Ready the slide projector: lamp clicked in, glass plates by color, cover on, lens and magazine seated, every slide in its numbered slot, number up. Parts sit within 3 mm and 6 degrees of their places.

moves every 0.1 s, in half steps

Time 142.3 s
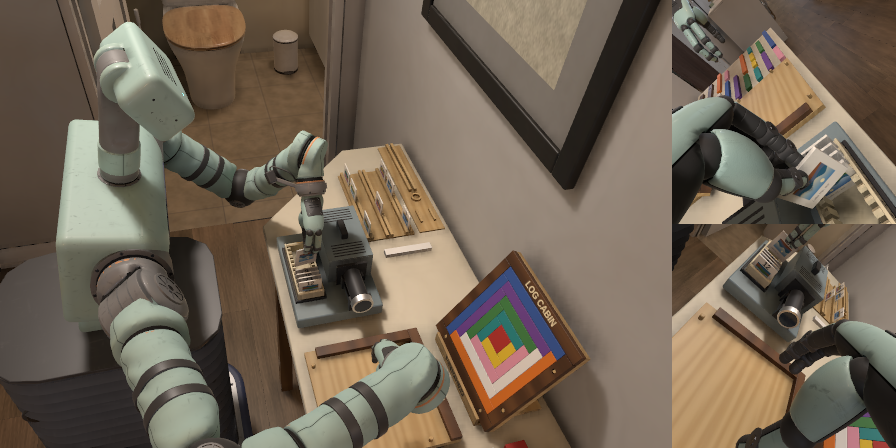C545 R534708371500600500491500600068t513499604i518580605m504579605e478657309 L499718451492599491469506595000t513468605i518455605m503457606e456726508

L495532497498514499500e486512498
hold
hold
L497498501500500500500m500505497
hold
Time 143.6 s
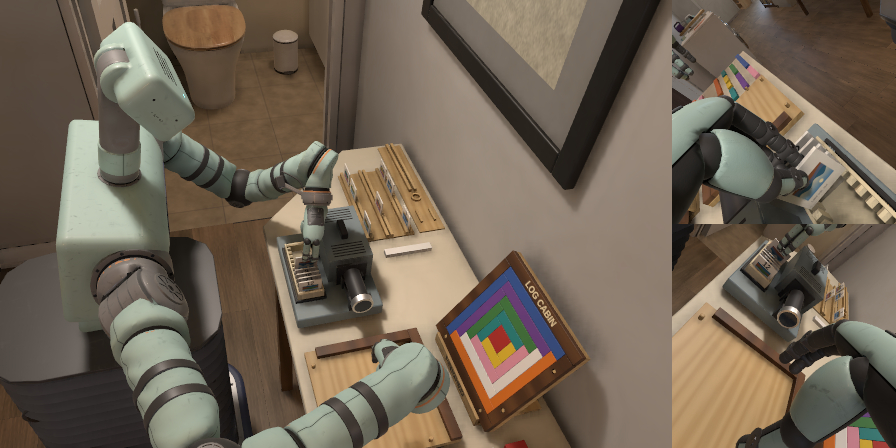C545 R534708371500600500491500600068t513499604i518580605m504579605e478657309 L499722451490599491486508599000t513468605i518455605m503458605e455726508

L503502504
L499504502502500496500
L496508500503500493500
L489512499503500488500e484512501
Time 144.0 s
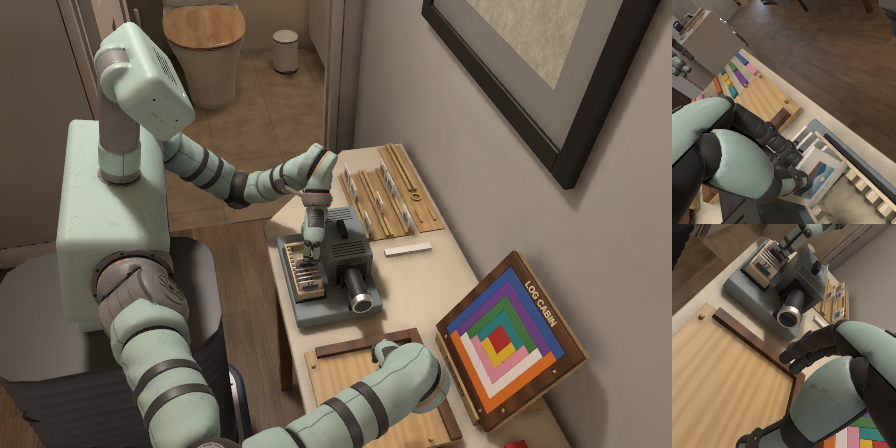C545 R534708371500600500491500600068t513499604i518580605m504579605e478657309 L500724451492599492486507599000t513468605i518456605m503458605e454727508

L487516498503500484500e478516500
L491510500503500488500
hold
hold
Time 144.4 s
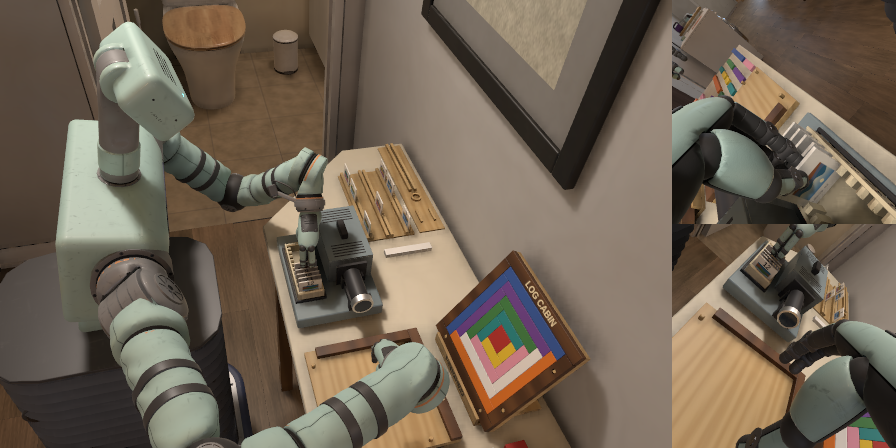C545 R534708371500600500491500600068t513499604i518580605m504579605e478657309 L499727451500600494487506599000t513468605i518456605m503458605e451729508

L497496501t499494498i499502499m501503498
Lt500498499i500501499m500501499
Lt500501500i500499500m500499500
L497496501t500501500
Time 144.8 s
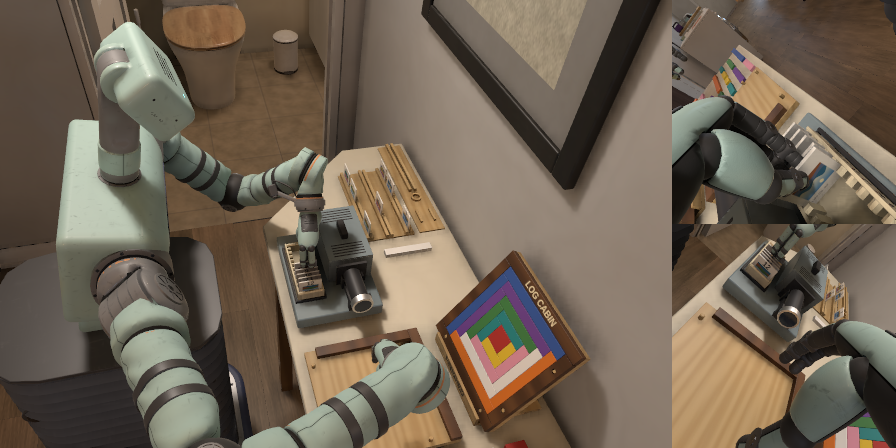C545 R534708371500600500491500600068t513499604i518580605m504579605e478657309 L499727451500600494487506599000t512469605i518455605m503457605e451729508

Lt500502500i500498500m500498500
L499490502500498500500t500503500i500497500m500498500
L499466506500490500500t500506500i500494500m500493500
L501444516500478500500t500509500i500490500m500488500
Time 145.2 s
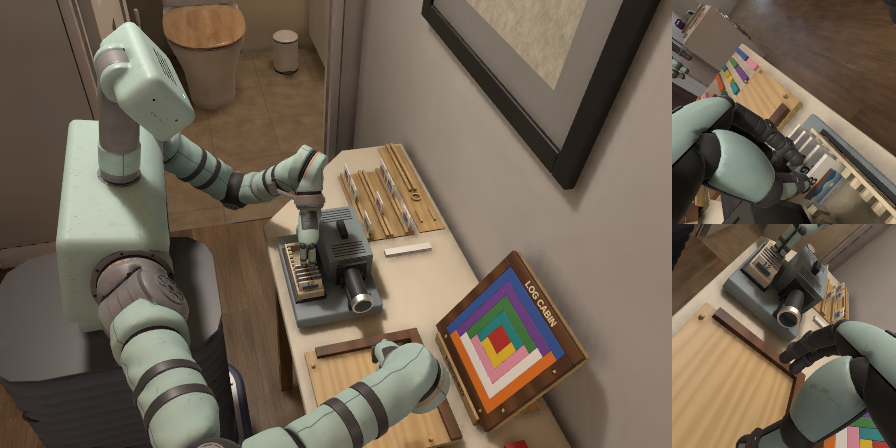C545 R534708371500600500491500600068t513499604i518580605m504579605e478657309 L499723451500600494483506598006t512472605i518452605m503454605e453728510

L505442536500472500500t500506500e519470535
L511450552499468502500e508474539
L512468559499466502500e496484540
L512486563502464501500m501499500e485494537
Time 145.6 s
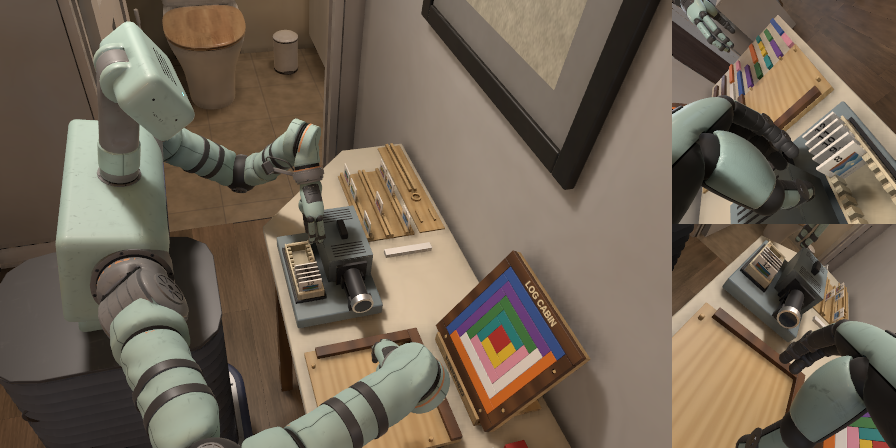C545 R534708371500600500491500600068t513499604i518580605m504579605e478657309 L501714461501600494461506592021t512478605i518444605m503444605e454722519

L518496575502464501500e477498535
L521496587502464501500e471498537
L522498594502464501500e471496537
L522498594502464501500e474496532
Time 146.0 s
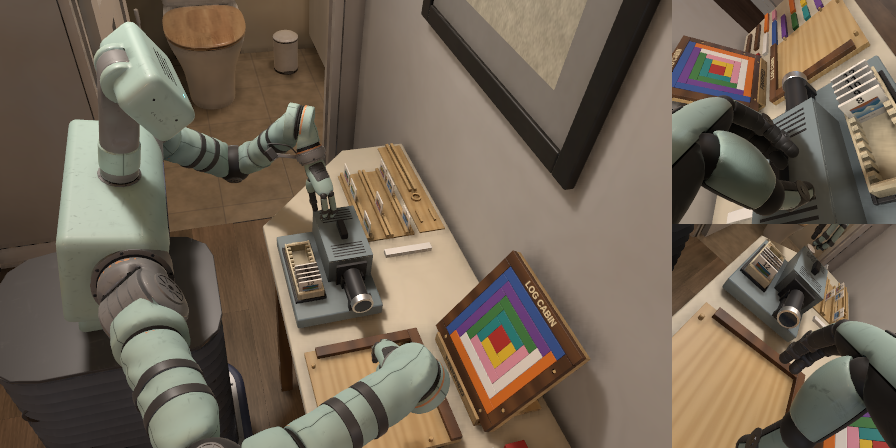C545 R534708371500600500491500600068t513499604i518580605m504579605e478657309 L506713479501600495437504578022t512478605i518443605m504443605e448721527

L522498594502464501500e476496528
L521498592502464501500e480496524
L522498594502464501500e482496520
L522498594502464501500e485494517
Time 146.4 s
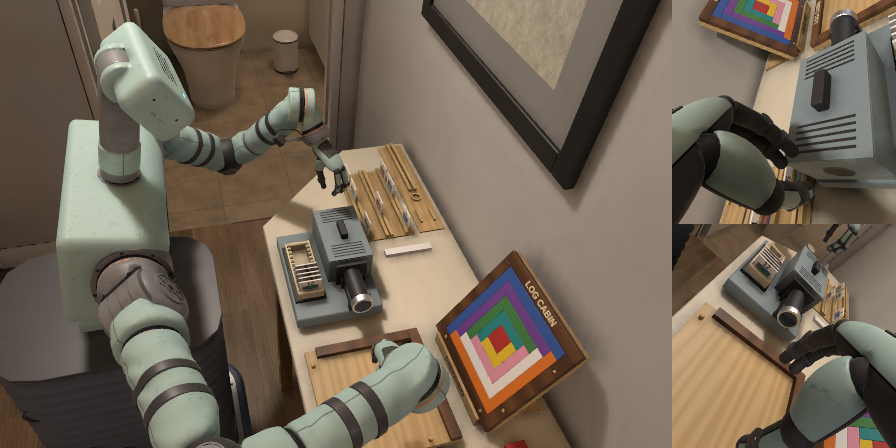C545 R534708371500600500491500600068t513499604i518580605m504579605e478657309 L511713497501600496420503560022t512478605i518443605m504443605e443720533

L523498593502464501500e491494514
L523498593504464500500e495494511
L523498593504464500500e498492510
L520498589502464501500e501492507
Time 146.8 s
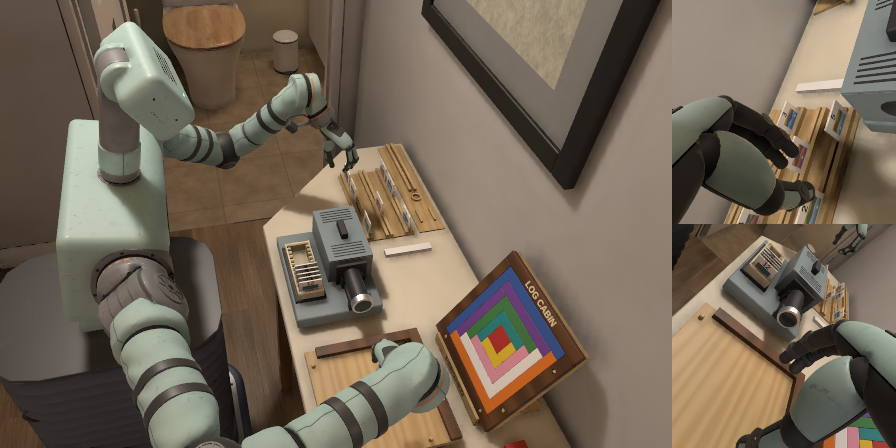C545 R534708371500600500491500600068t513499604i518580605m504579605e478657309 L517713520501600498406502533022t512478605i518443605m504443605e441719536

L518502575502464501500e503496504
L514506560502464501500e503500499
L513512553502464501500e503504495
L512522550503466499500e501508489
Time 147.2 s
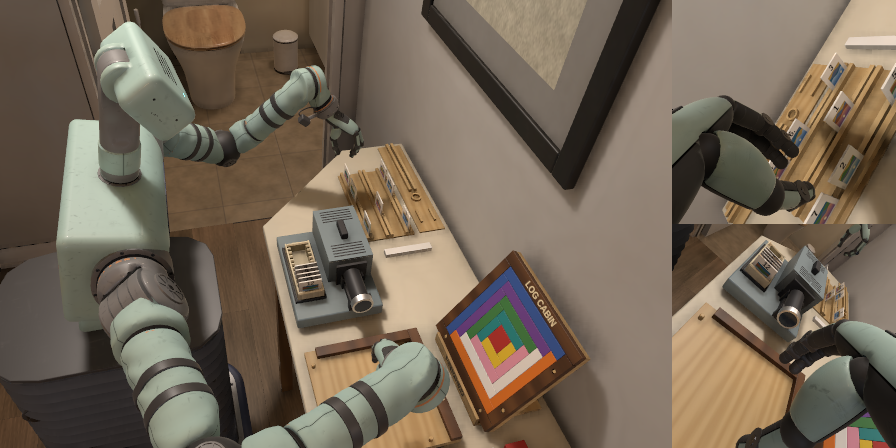C545 R534708371500600500491500600068t513499604i518580605m504579605e478657309 L520715535501600498400501506022t512478605i518443605m504443605e441718537

L512548550504466500500
L512570545504466502500
L506574529502468501500
L502566514502474501500
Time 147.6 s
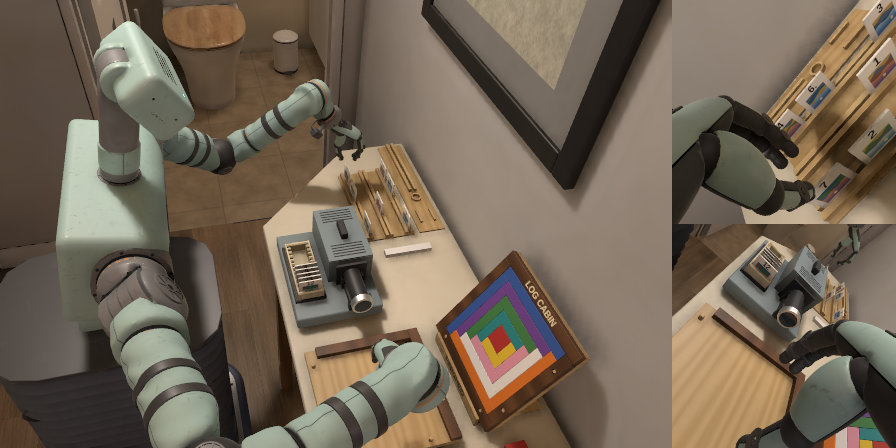C545 R534708371500600500491500600068t513499604i518580605m504579605e478657309 L523726544500600499401500484022t512478605i518443605m504443605e438723533

L499538502503486499500
L499510497
hold
L498498499500500500500
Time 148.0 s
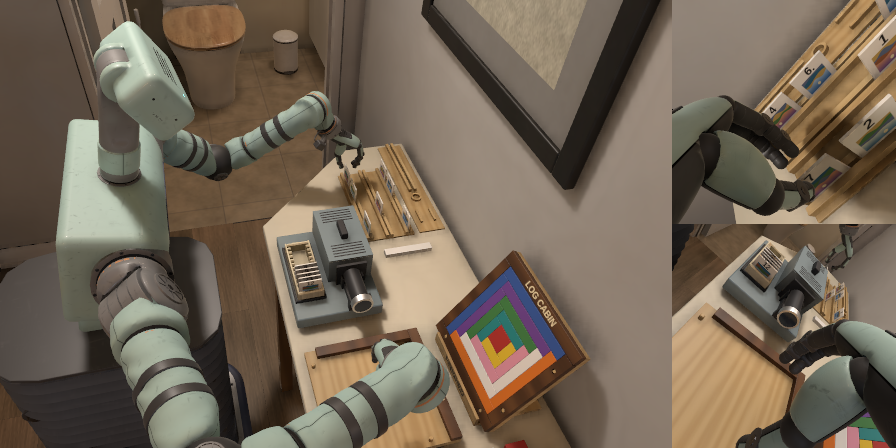C545 R534708371500600500491500600068t513499604i518580605m504579605e478657309 L523734545500600500403500475022t512478605i518443605m504443605e437725531

L497500501t500496500i500502500m500503500
L497508501t500494500i500504500m500505500
L498514499t500494500
L498512499t500494500i500504500m500505500
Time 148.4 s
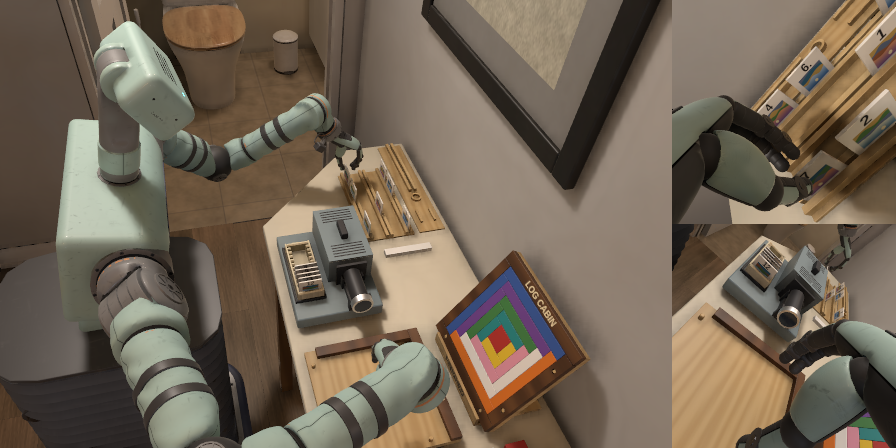C545 R534708371500600500491500600068t513499604i518580605m504579605e478657309 L523736545500600500403500475014t513474605i518446605m504447605e436726531

L498508499t500494500i500504500m500505500
Lt500494500i500504500m500505500
Lt500494500i500504500m500505500
L497498501t500494500i500504500m500505500
